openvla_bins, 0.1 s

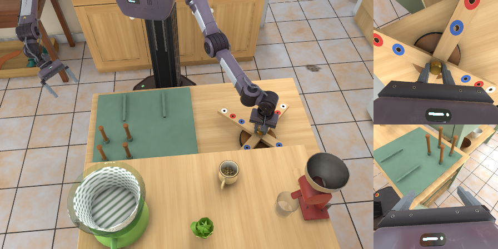R -560 -171 1461, 57 76 31, -58 64 -50, 110. L 329 29 1411, 4 57 82, -94 -26 22, 29. Camera 1268, -3 -58 -82

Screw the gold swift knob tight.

128 128 128 128 128 128 255 128 128 128 130 151 162 0
